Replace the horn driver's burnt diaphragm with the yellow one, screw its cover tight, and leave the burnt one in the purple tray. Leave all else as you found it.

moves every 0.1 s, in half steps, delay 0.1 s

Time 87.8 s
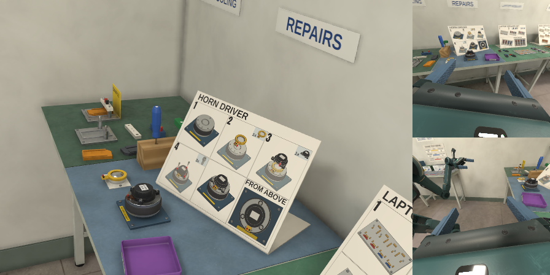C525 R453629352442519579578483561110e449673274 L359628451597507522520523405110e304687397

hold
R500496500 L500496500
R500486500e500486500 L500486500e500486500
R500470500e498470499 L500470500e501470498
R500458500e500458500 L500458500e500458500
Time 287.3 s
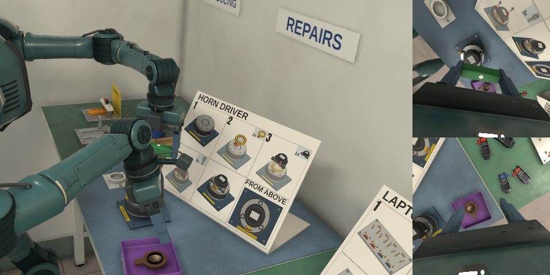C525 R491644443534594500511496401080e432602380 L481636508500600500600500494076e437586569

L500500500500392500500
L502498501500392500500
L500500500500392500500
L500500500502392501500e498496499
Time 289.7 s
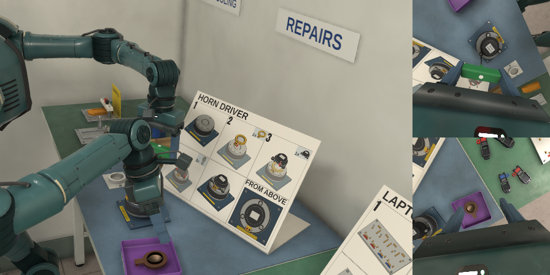C525 R491644443534594500511496401080e432601380 L481637508500600500421500562076e437585569

L500512500500610500500
L503510499500610500500
L503510499500610500500
L501510498500608500500e500504500
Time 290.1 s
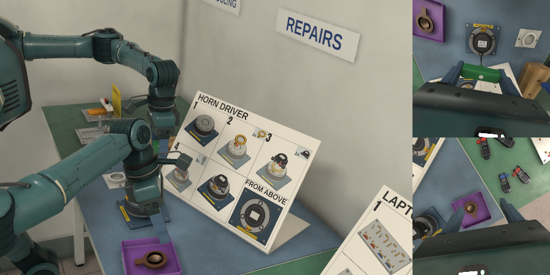C525 R491644443534594500511496401080e432601380 L481637508500600500490500599076e437585569

L501510498500608500500e500502500
L501510498500610500500e500504500
L500510500500610500500e499504504
L500510500500608500500e499504504
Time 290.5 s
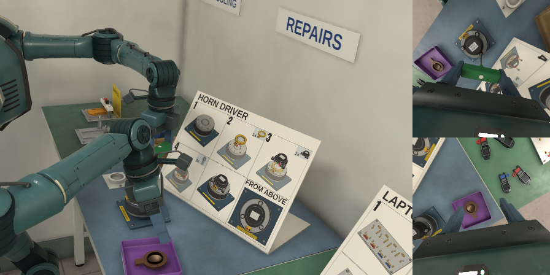C525 R491644443534594500511496401080e432601380 L481637508501600501564499577076e437585569

L500510500500610500500e499506504
Re500494500 L501510498500608500500e500508500
L500510500500608500500e503508499
Re499488497 L498510499500610500500e499506502
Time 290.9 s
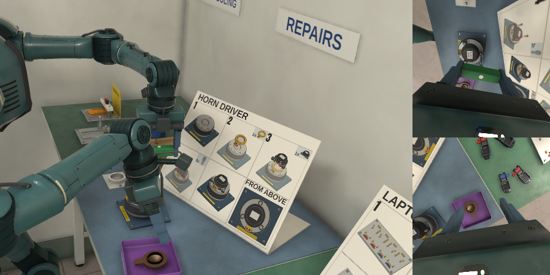C525 R491644443534594500511496401080e432600380 L481637508501600500600499509076e437585569

L498510499500610500500e499506504
L500510500499610502500e500508500
L500510500499608502500e499508502
L498510499500608500500e499502502
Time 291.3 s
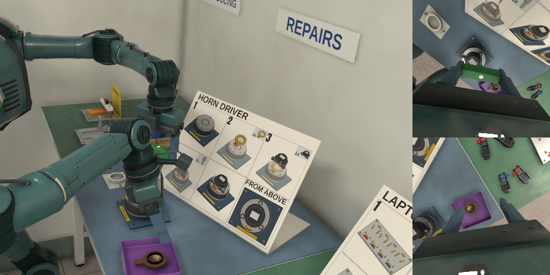C525 R491644443534594500511496401080e432600380 L481637508500600500576500435076e437586569

L498510499500610500500
L500510500499610502500
L499510502499608502500
L497510501500608500500
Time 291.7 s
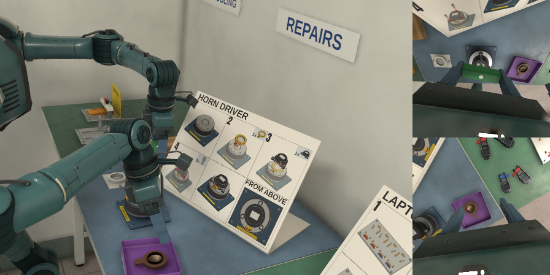C525 R491644443534594500511496401080e432600380 L481637508500600500507500400076e437586569

L497510501500610500500e499500504
L499510502499610502500
L499508502499602502500
L500504500499564502500
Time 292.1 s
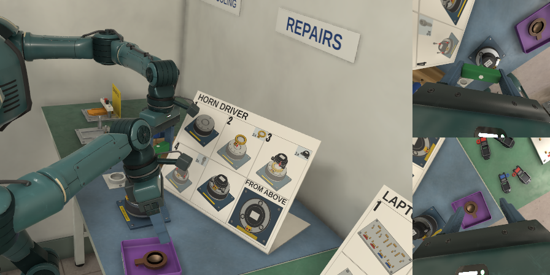C525 R491644443534594500511496401080e432600380 L481637508500600500434500424076e437586569

L500498500500524500500
L500496500500506500500
L500494500500494500500
L500494500499456502500
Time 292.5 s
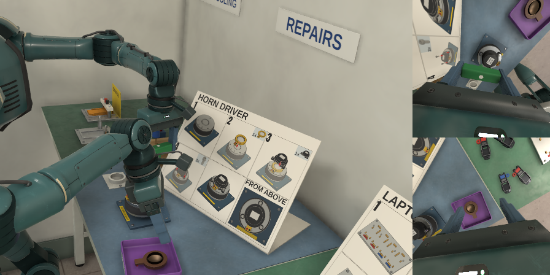C525 R491644443534594500511496401080e432600380 L481637508500600500428500430076e437586569

L498496499500416500500e499494502
L498500499502396501500
L500500500502392501500
L501500498500392500500e501496498
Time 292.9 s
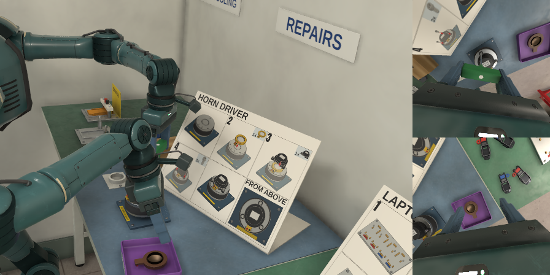C525 R491644443534594500511496401080e432600380 L481636508500600500490500401076e437586569

L501500498500392500500
L500500500500392500500
L500500500500392500500e500496500
L502500501500392500500
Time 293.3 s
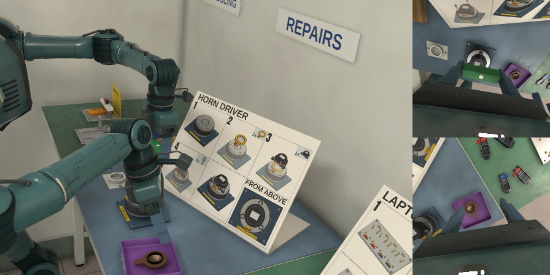C525 R491644443534594500511496401080e432600380 L481636508500600500564500424076e437585569

L502498501500392500500
L500500500499392502500
L501500498499390502500e501496496
Re501504503 L501500498500390500500
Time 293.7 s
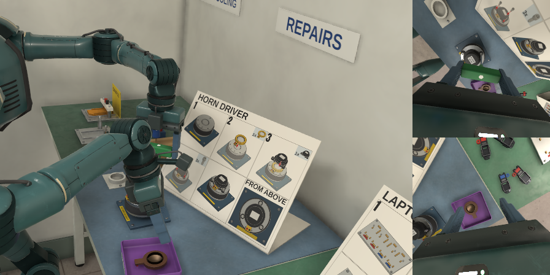C525 R491644443534594500511496401080e432600380 L481636508500600500600500494076e437585569

L500500500502392501500
L499502502500392500500e499498502
L502498501500392500500
L501498503500392500500
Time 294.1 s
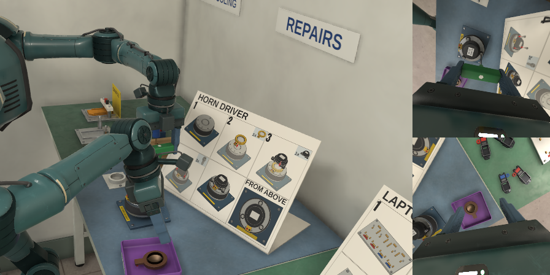C525 R491644443534594500511496401080e432601380 L481636508501600500580499560076e437585569

L500500500499392502500e501496498
L500500500500392500500
L500500500500390500500
L500500500500392500500e500498500
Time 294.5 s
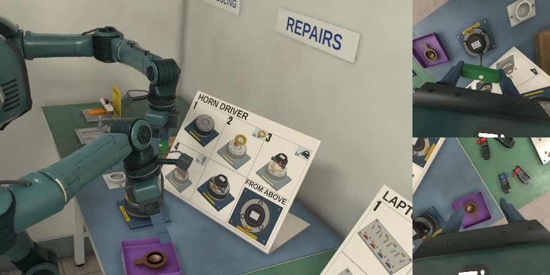C525 R491644443534594500511496401080e432600380 L481636508500600500503500600076e437584569

L499500502500392500500
L499498502500390500500e500492500
L499500502500390500500
L500498500500392500500
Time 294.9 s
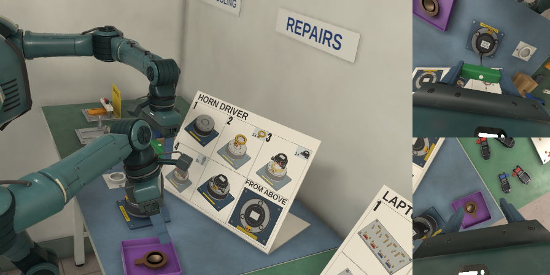C525 R491644443534594500511496401080e432600380 L481636508500600501437500577076e437583569

L498500499500400500500e500496500
L498502499500436500500
L500504500500476500500
L500506500
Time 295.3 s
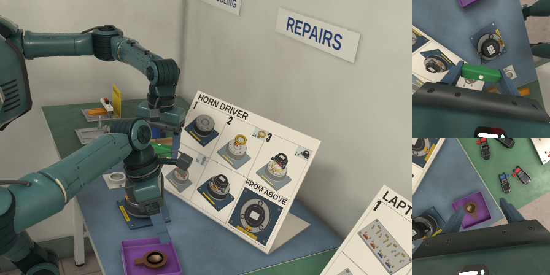C525 R491644443534594500511496401080e432600380 L481636508500600500405500530076e437583569

L500506500
L500504500500500500500
hold
hold
L500506500500506500500
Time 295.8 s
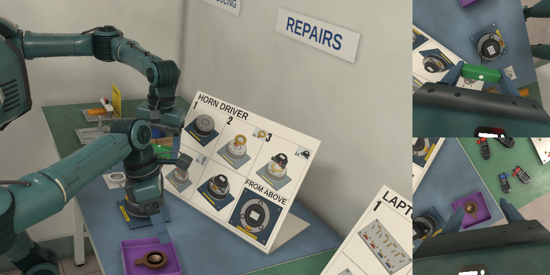C525 R491644443534594500511496401080e432600380 L481637508500600500404500529076e437583569

L500510500500520500500
L500512500500552500500
L500512500500582500500
L502512501500598500500e499504502
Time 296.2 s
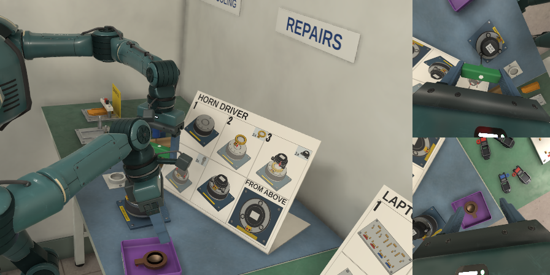C525 R491644443534594500511496401080e432600380 L481637508500600500415500553076e437584569

L502512501500602500500e499500502
L502512501500604500500
L500510500500604500500
L500510500500602500500
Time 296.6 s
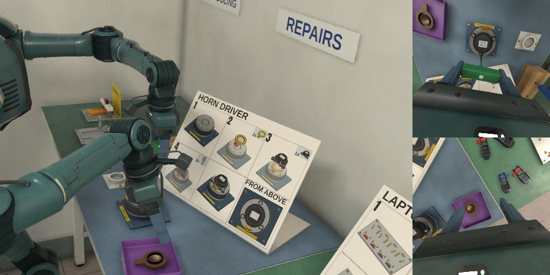C525 R491644443534594500511496401080e432600380 L481637508501600500483500599076e437584569

L500510500500602500500
L501510498500602500500e500504500
L501510498500602500500e500502500
L501510498500604500500e500504500
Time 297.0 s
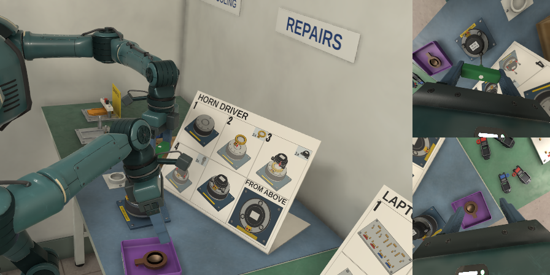C525 R491644443534594500511496401080e432601380 L481637508501600500554499584076e437584569

L500510500500604500500e499504502
L500510500500602500500
L500510500500602500500
L500510500500604500500
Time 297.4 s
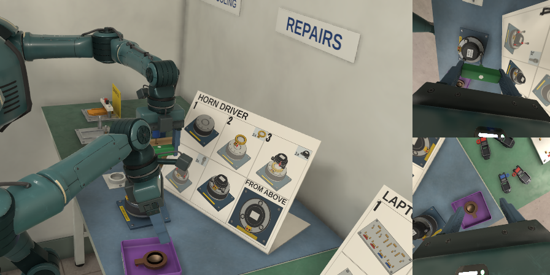C525 R491644443534594500511496401080e432601380 L481637508501600500597499524076e437585569

L500510500500604500500e499502502
L498510499500602500500
L498510499500602500500
L500510500500602500500
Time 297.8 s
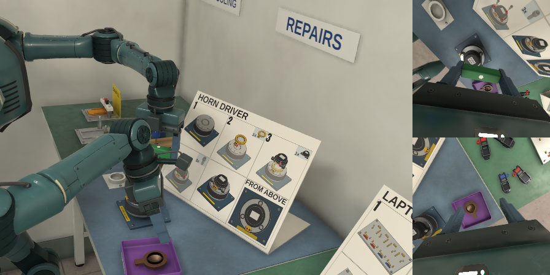C525 R491644443534594500511496401080e432601380 L481637508501600500587499452076e437585569

L500510500499598502500
L500512500500578500500e499500502
L498514499500554500500
L498516499500542500500
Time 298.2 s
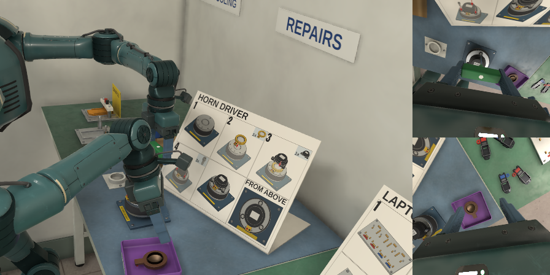C525 R491644443534594500511496401080e432601380 L481637508501600499548499412076e437585569

L500516500499540502500
L500516500499538502500
L500516500500538500500
L498516499500540500500
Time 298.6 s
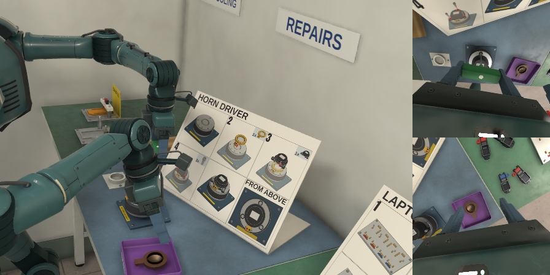C525 R491644443534594500511496401080e432601380 L481637508500600499526499403076e437586569

L500516500500540500500
L500516500499540502500
L500516500499538502500
L500516500500538500500
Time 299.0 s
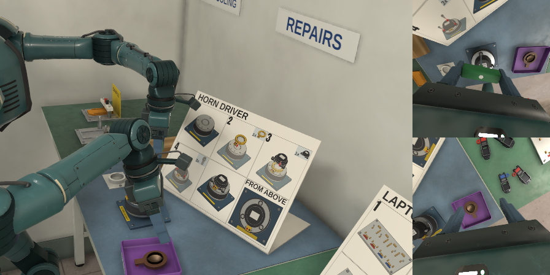C525 R491644443534594500511496401080e432601380 L481637508500600500498500400076e437586569

L500516500500540500500
L500516500499540502500e500502500
L500516500499536502500
L500516500500524500500
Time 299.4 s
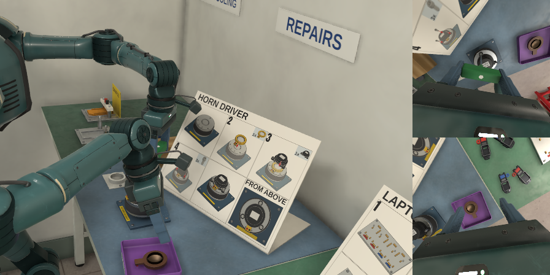C525 R491644443534594500511496401080e432601380 L481637508500600500471500404076e437586569

hold
hold
L500502500
L500490500499498502500
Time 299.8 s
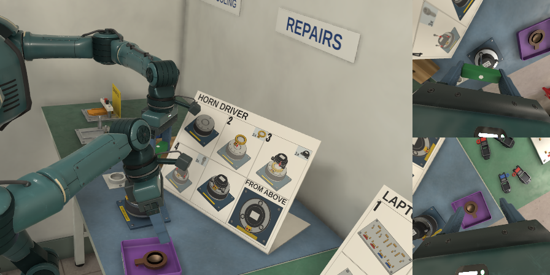C525 R491644443534594500511496401080e432601380 L481637508500600500464500407076e437586569

L500482500499478502500
L498478499500454500500
L498480499500426500500
L501480498500404500500e501484496
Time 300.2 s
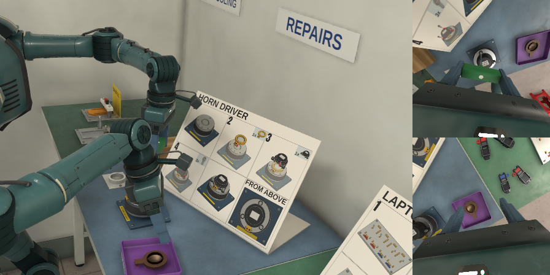C525 R491644443534594500511496401080e432600380 L481633508500600499496499400076e437584569

L499482496502394501500e501480492
L496484492502392501500e501486492
L495488490500390500500e499492496
L494492487500390500500e501492492
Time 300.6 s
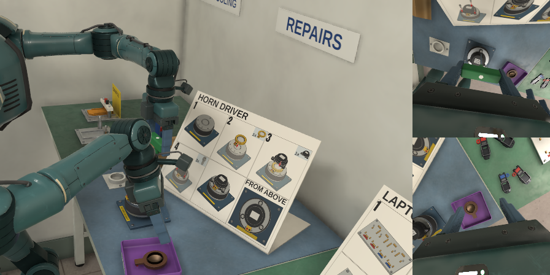C525 R491644443534594500511496401080e432600380 L480630506500600500569500427076e437581568

L492498487500392500500e501494492
L492498487500392500500e500494494
L492500487499390502500e500494494
L492500487499390502500e501494492
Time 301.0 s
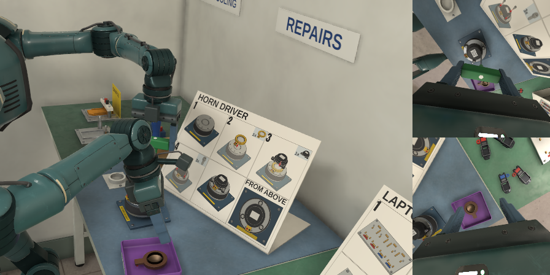C525 R491644443534594500511496401080e432601380 L479630503500600500600500499076e437580567

L492500487500390500500e501494492
L492500487500392500500e500494494
L491498488500392500500e500494494
L491500488500390500500e500494494
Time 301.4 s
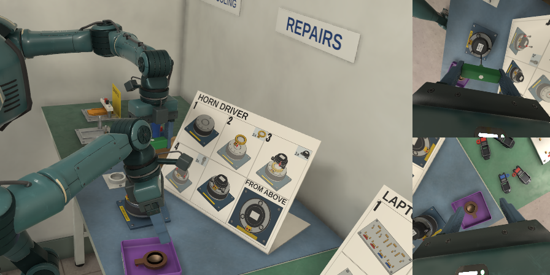C525 R491644443534594500511496401080e432600380 L477629501501600500570499572076e437578565

L489500488499390502500e501494492
L490500486499390502500e501494490
L489500488500392500500e501494492
L491500488500392500500e500492494
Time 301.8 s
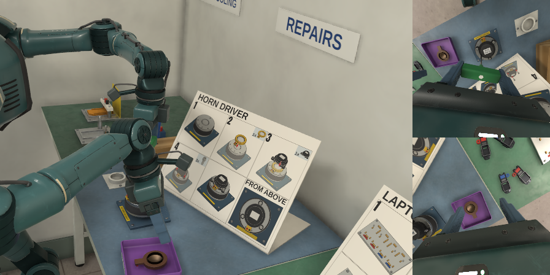C525 R491644443534594500511496401080e432600380 L475629498500600500506500600076e437577564

L491502488500392500500e498490495
L489502488500390500500e498488493
L491506488500390500500
L494508492500390500500
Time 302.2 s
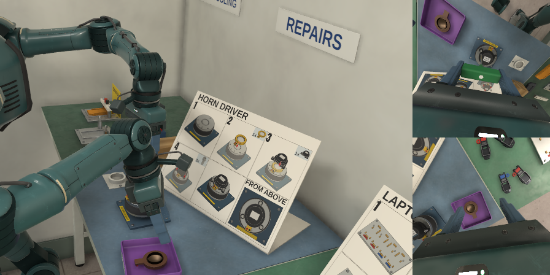C525 R491644443534594500511496401080e432601380 L473630496500600501425500566076e437575562

L495512496499390502500
L496514499499396502500e500496500
L498514499500414500500
L499512497500436500500
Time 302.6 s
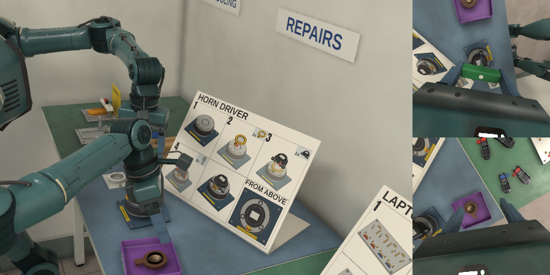C525 R491644443534594500511496401080e432600380 L472633495499600500400499498076e437575562

L500512500500466500500
L500510500
hold
L500500500500500500500
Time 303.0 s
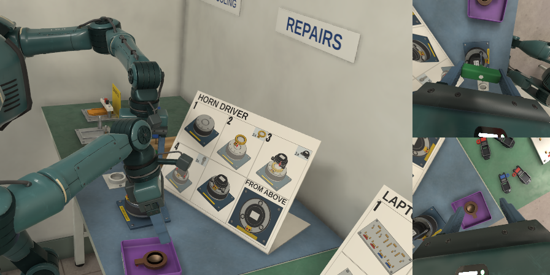C525 R491644443534594500511496401080e432600380 L472635495499600500401500483076e437576562

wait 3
L500502500
hold
L500504500
L500506500
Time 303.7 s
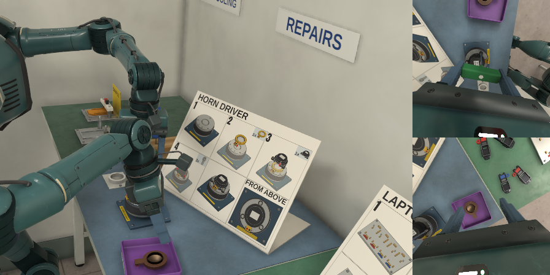C525 R491644443534594500511496401080e432600380 L472635495500600500401500483076e437576562

L500506500
L500506500
hold
hold
L500506500500506500500
